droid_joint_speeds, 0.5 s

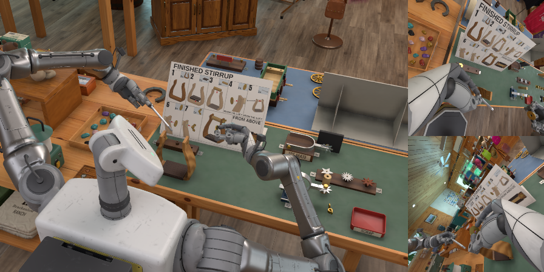R joints 29 45 -15 114 -101 38 -99, 578 -71 279, 0 100 0, 98 0 -17, 9, tips 17 33 123, 18 69 124, 7 48 68, -11 47 60. L joints 111 77 -107 103 146 -45 71, 625 194 279, -29 -88 -38, -68 -9 73, 0, tips 17 -41 133, 17 -63 135, 7 -48 68, -11 -47 60. Torso joints 723. Base. Camera -523 -393 1183, 74 24 -63, 34 -94 3

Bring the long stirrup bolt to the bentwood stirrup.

[0.23, -0.34, -0.16, 0.07, -0.65, 0.18, 0.51, 1.00, 0.000, 0.000, 0.000, 0.000, 0.000, 0.000, 0.000, 0.000, 0.000, 0.000, 0.000, 0.000, -0.32, 0.29, 0.33, 0.18, 0.13, 0.00, 0.46, 1.00, 0.000, 0.000, 0.000, 0.000, 0.000, 0.000, 0.000, 0.000, 0.000, 0.000, 0.000, 0.000, 0.000, 0.000, 0.000, 0.000]
